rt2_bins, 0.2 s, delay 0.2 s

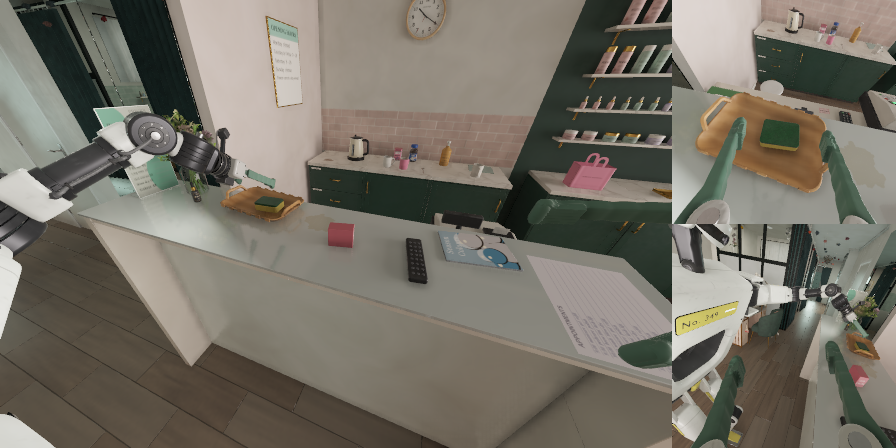R 390 -133 276, -26 94 -22, 89 32 33, 124. L 743 540 138, 81 5 -59, 7 -100 0, 114. Camera 164 31 422, 79 29 -54, 35 -94 0

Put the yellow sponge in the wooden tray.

1 128 128 128 128 128 128 0 128 128 128 128 128 128 20
